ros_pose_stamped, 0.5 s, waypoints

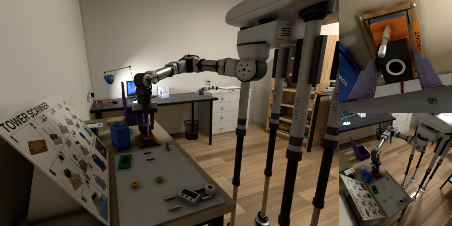R 690 -174 892, 0 1 -100, -100 3 0, 49. Base. Camera 862 607 1160, -34 -91 -24, -93 36 -3
pose: {position: {x: 0.6898, y: -0.1737, z: 0.8919}, orientation: {x: -0.695, y: 0.719, z: 0.003, w: 0.005}}
gripper: {position: 0.0488}
base: {forward: 0.0000, left: 0.0000, turn_left: 0.000}

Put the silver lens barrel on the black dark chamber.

pose: {position: {x: 0.6879, y: -0.1639, z: 0.9230}, orientation: {x: -0.705, y: 0.709, z: 0.003, w: 0.005}}
gripper: {position: 0.0491}
base: {forward: 0.0000, left: 0.0001, turn_left: 0.000}
